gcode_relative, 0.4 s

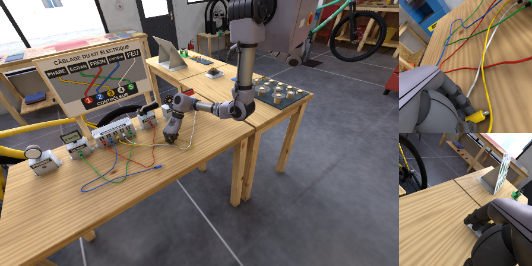R 400 -330 214, 0 2 -100, 100 0 0, 96, tips 15 -12 123, 26 106 124, 5 106 125, -16 106 122, -40 102 103. L 339 409 15, 3 -1 -100, 3 -100 1, 7, tips 15 -35 125, 21 -57 126, 5 -57 125, -12 -41 57, -28 -39 52. Base. Camera -300 865 672, 53 -57 -63, -77 -64 -7

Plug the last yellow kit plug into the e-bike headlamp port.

T2 G91 G1 X7.1 Y19.3 Z30.4 A0.0 B0.0 C-0.3 S0.0
T2 M100 (ring) -0.2 -1.2 -1.0
